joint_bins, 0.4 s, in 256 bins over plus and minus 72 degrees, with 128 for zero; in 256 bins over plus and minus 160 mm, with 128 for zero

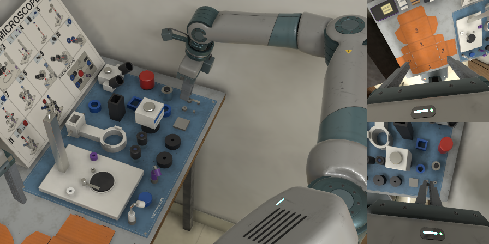R joints 91 76 -104 88 90 -67 2, 583 -605 868, 17 3 -98, 18 -98 0, 10. L joints 98 18 -78 94 -81 104 -103, 588 32 1092, 0 0 -100, 0 -100 0, 128. Torso joints 689. Base. Camera 31 258 1969, 35 -54 -77, -84 -55 0

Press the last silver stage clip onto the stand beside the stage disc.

132 124 129 149 122 122 154 1 128 128 128 128 128 128 128 255 129 128 128 128
